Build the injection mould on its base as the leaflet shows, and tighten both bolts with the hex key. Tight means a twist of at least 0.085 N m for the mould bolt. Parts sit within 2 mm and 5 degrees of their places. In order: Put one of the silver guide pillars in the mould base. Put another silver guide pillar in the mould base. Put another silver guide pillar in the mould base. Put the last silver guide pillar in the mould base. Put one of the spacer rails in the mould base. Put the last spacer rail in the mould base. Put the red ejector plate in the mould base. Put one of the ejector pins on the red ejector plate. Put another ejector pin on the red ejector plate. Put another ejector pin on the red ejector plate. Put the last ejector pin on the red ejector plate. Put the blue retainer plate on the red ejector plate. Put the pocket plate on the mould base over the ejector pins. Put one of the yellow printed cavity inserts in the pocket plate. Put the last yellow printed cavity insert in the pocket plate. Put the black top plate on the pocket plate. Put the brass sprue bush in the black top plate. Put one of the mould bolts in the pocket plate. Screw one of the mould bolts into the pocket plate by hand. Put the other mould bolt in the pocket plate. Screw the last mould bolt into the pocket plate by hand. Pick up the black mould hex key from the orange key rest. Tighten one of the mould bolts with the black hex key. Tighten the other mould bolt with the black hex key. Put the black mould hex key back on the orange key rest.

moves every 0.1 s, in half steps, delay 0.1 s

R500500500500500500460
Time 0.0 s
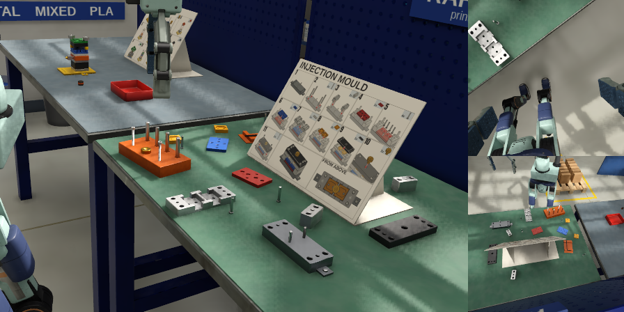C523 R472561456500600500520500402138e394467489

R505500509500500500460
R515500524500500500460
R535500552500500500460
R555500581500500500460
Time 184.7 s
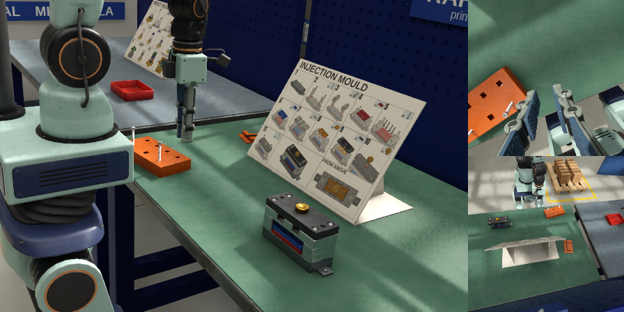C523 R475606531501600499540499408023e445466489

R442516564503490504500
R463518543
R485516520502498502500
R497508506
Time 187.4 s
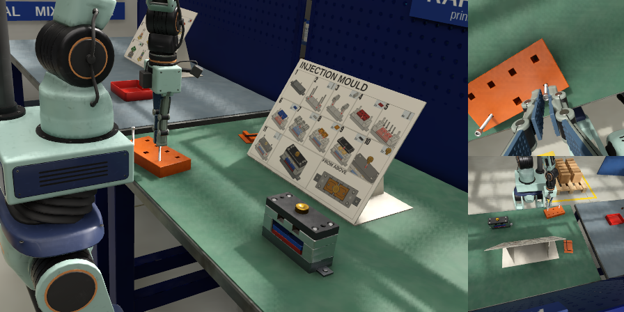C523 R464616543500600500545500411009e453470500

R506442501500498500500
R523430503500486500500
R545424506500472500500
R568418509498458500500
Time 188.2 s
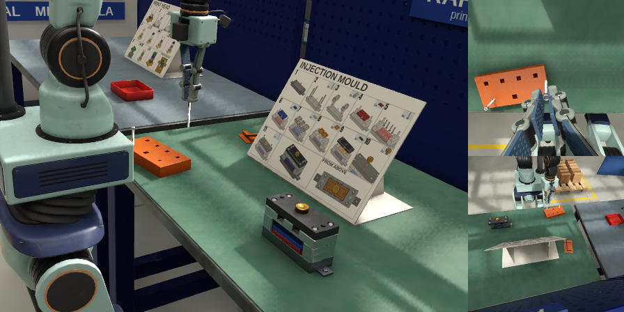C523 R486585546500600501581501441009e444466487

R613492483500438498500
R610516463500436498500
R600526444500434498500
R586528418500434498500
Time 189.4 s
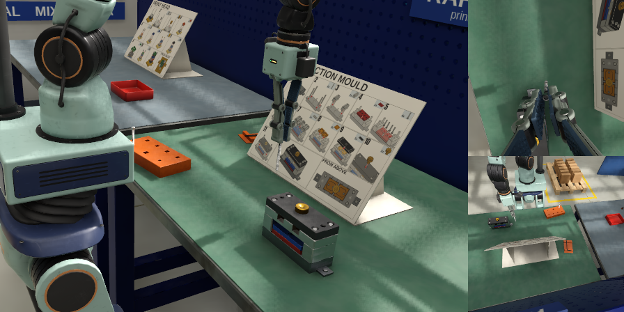C523 R532593492500600501568499573009e463470474

R501506413498456500500
R501512447498472500500
R501514478500486500500
R499510494
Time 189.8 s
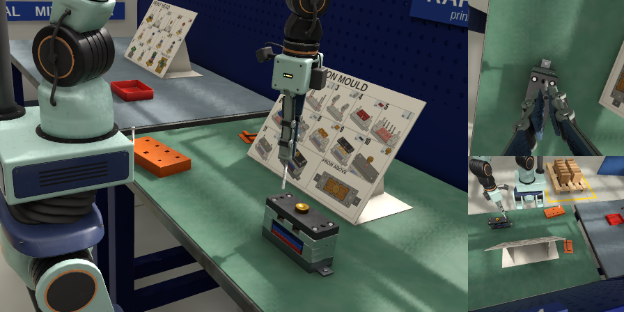C523 R533594476500600500546500589009e464471469

hold
hold
hold
hold
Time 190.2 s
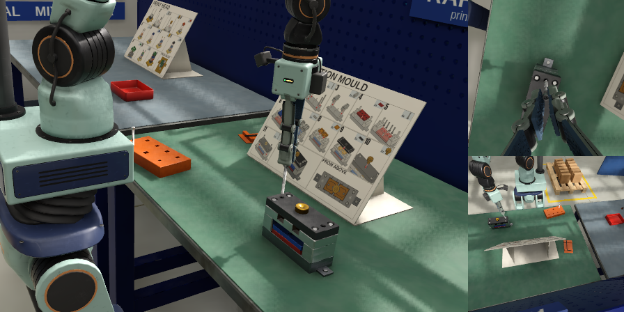C523 R533595476500600500545500590009e464471469

R500502500498500500500
R500506502498500498500
R500510502
R500510500
R500510500
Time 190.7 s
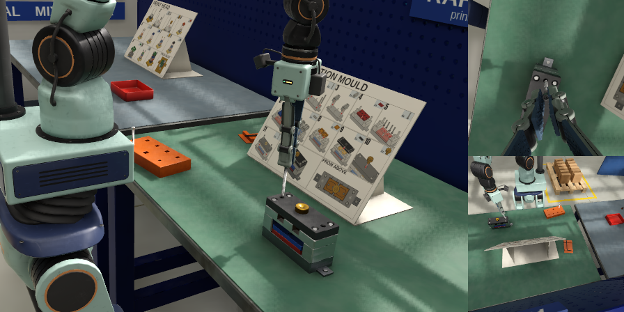C523 R533597476501600499545500590009e465471470

R500512500
R498512500
R498512500
R500510500
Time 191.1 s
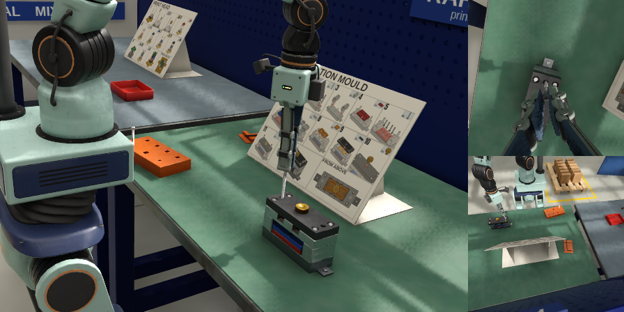C523 R532599476501600499545500590009e466472469

R500510500
R500512500
R500512500
R500510500
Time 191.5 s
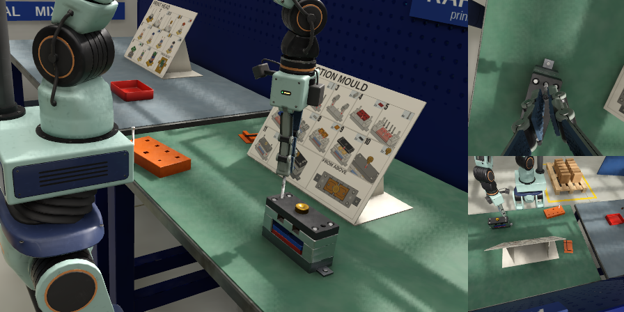C523 R532602476501600499544500590009e468473469

R500510500
R500512500
R500512500
R500510500
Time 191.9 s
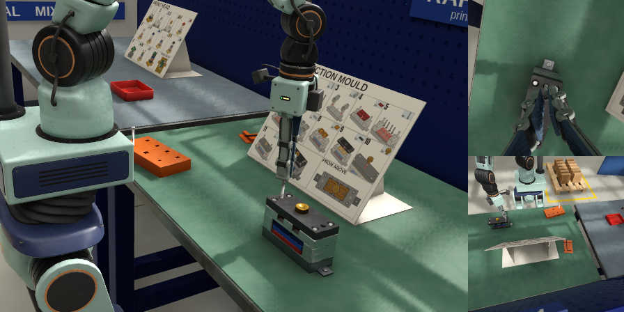C523 R532604476500600499545500590009e470473468

R500510500
R500512500
R500512500
R500510500
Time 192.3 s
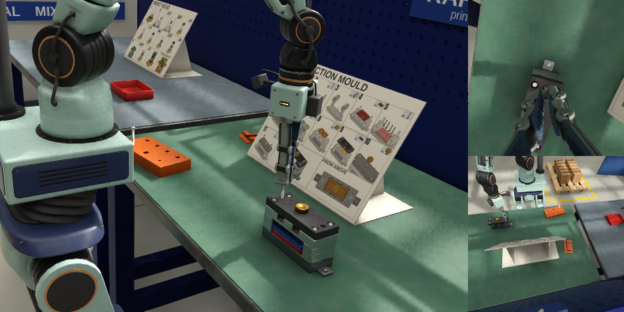C523 R532607476501600499545500589009e471474468

R500510500
R500512500
R500512500e509506493
R500510500e507506493
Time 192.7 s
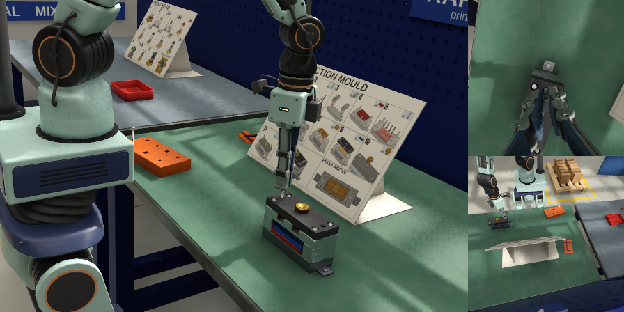C523 R533609476501600499545500590009e473475467

R500510500e508504497
R500512500e508504499
R500512500e508504499
R500510500e508504499
